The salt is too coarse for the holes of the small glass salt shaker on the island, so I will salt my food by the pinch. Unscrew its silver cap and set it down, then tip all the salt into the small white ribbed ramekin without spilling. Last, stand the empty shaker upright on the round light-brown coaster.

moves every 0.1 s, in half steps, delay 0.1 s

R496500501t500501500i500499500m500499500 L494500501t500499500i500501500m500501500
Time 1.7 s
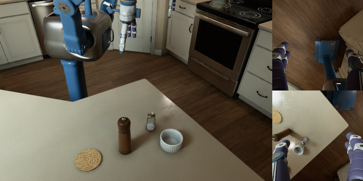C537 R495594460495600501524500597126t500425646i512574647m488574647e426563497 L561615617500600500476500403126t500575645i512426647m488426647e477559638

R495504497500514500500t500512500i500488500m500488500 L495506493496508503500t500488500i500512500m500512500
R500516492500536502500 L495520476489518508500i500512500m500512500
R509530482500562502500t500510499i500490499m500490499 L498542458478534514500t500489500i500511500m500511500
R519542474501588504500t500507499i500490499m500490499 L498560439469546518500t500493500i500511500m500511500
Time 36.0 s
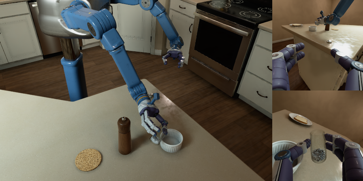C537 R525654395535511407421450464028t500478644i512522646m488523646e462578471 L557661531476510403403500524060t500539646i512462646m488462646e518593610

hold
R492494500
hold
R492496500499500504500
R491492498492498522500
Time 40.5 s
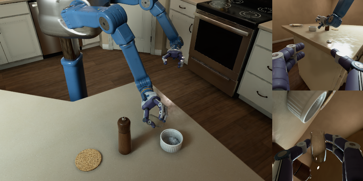C537 R521655410514511402555416499028t500478644i512522646m488523646e474575482 L557661531476510403403500524060t500539646i512462646m488462646e518593610

R446502525505546397500t500532484i500475490
R447502520499546398500
R448504516493544400500
R448504514487542399500
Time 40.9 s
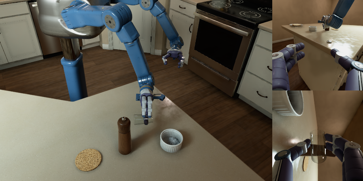C537 R511656415490511401483402491028t500478644i512522646m488524646e478576486 L557661531476510403403500524060t500539646i512462646m488462646e518593610

R443504513483540399500
R437504512476538399500
R431502511472536399500
R418502510468532398500
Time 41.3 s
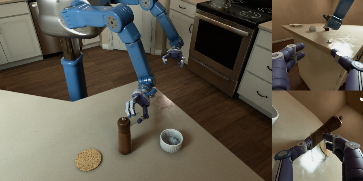C537 R501658417474510404428431512028t500478644i512522646m488524646e479577487 L557661531476510403403500524060t500539646i512462646m488462646e518593610

R405498504467524402500
R387496493470516418500
R373494478478510439500
R377494454488506470500
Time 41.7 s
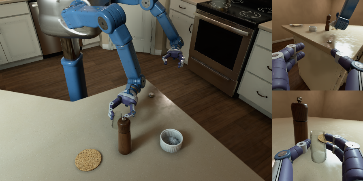C537 R479658417467511406406495533028t500478644i512522646m488524646e466574475 L557661531476510404403500524060t500539646i512462646m488462646e518593610

R381492431494504489500
R401494409
R421498397
R448506398
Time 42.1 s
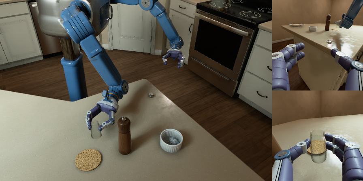C537 R462658403466511407406501535028t500478644i512522646m488524646e443578461 L557661531476510404403500524060t500539646i512462646m488462646e518593610

R468512408
R487518431
R495524452
R497522476
